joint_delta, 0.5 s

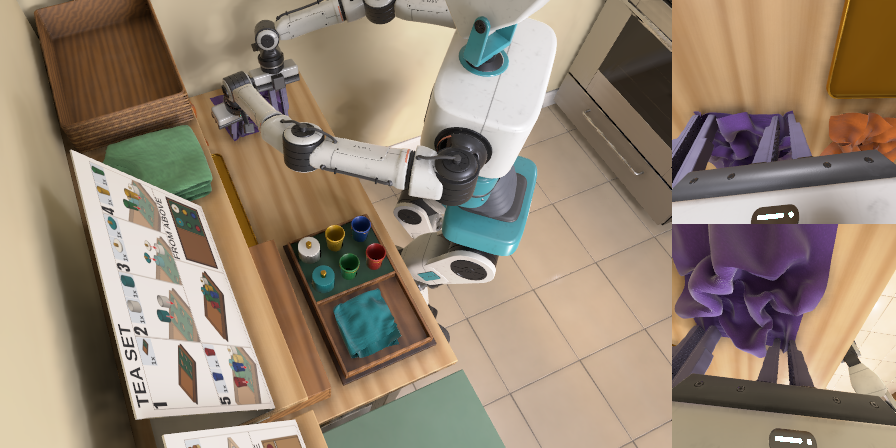R joints 85 1 -109 36 119 -78 75, 562 -34 16, -19 19 -96, -70 -71 -1, 15. L joints 85 8 -105 45 -82 59 1, 659 60 16, 23 -17 -96, 60 80 0, 17. Torso joints 286. Base. Camera 66 888 1230, 16 -47 -87, -93 -36 3

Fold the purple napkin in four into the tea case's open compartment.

R490491502478502495489499 L494495501487502501491497 B500500500
